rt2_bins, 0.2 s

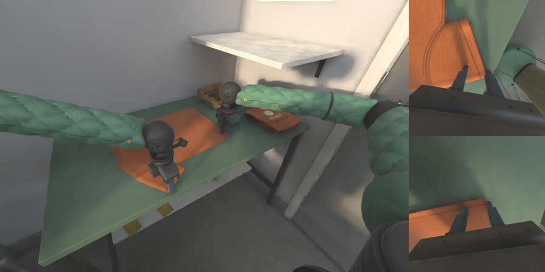R 706 -358 18, 0 0 -100, -97 -26 0, 42. L 523 -44 17, 0 0 -100, -96 -26 0, 39. Base. Head -21 38. Camera 143 -34 511, 73 -28 -62, -35 -94 0

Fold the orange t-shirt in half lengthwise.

0 130 128 126 128 128 128 158 128 128 126 128 128 128 165 128 128 128 128 128
